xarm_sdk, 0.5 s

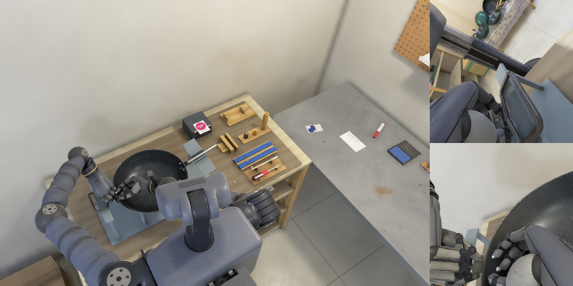R 533 100 185, 6 92 -39, 97 -15 -19, 19, tips 15 27 124, 24 66 125, 4 55 125, -10 40 66, -21 39 59. L 537 148 194, -1 -29 -96, 100 -1 0, 4, tips 16 -34 124, 16 -60 125, 6 -45 63, -10 -43 56, -22 -42 51. Base. Camera -295 183 1478, 52 -34 -78, -52 -85 2
right.set_servo_cartesian([533.3, 99.9, 185.1, -153.7, -64.2, 57.3])
right.set_gripper_position(164)
right.move_thumb(14.5, 27.0, 124.1)
right.move_index(23.7, 66.5, 125.5)
right.move_middle(3.9, 54.6, 125.5)
right.move_ring(-9.7, 40.0, 66.1)
right.move_little(-20.9, 39.2, 59.4)
left.set_servo_cartesian([536.8, 148.4, 194.0, -179.7, 17.1, 89.4])
left.set_gripper_position(33)
left.move_thumb(15.5, -33.6, 123.8)
left.move_index(15.9, -60.1, 124.9)
left.move_middle(6.5, -44.6, 63.1)
left.move_ring(-10.1, -43.3, 55.5)
left.move_little(-22.0, -41.8, 50.6)
base.move(0.0, 0.0, 0.0)

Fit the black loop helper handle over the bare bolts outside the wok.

right.set_servo_cartesian([533.4, 100.5, 184.2, -153.7, -64.2, 57.3])
right.set_gripper_position(168)
right.move_thumb(14.6, 26.9, 124.2)
right.move_index(23.3, 65.9, 124.9)
right.move_middle(3.6, 54.3, 124.9)
right.move_ring(-9.7, 40.0, 66.2)
right.move_little(-21.5, 39.1, 60.0)
left.set_servo_cartesian([536.7, 147.1, 193.3, -179.9, 18.7, 89.4])
left.set_gripper_position(0)
left.move_thumb(20.0, -71.8, 103.9)
left.move_index(23.7, -22.5, 102.2)
left.move_ring(-10.2, -43.6, 55.3)
left.move_little(-21.6, -41.8, 50.7)
